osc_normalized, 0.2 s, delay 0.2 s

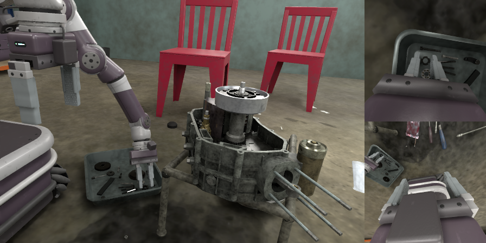R 408 -65 415, 0 0 -100, 0 -100 0, 94. L 452 284 25, 25 -41 -87, -84 -54 1, 29. Camera 708 -422 559, -18 92 -36, 98 21 5

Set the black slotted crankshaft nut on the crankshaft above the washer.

[0.000, 0.000, 0.000, 0.000, 0.000, 0.000, -1.00, 0.000, -0.001, -0.003, 0.000, 0.000, 0.000, 0.38]
